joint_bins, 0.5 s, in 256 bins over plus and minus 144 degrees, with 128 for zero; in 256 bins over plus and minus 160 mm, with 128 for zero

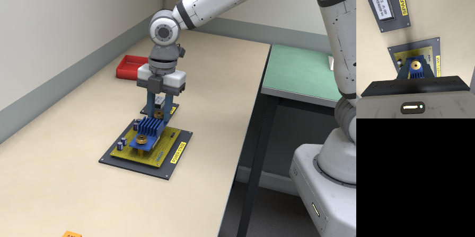R joints 6 23 103 0 55 110, 566 -56 64, -1 0 -100, -90 44 1, 33. Torso joints 366. Base. Camera 620 831 540, -10 -87 -48, -99 6 9

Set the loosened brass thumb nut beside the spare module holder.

128 128 128 128 128 129 0 128 128 128 128
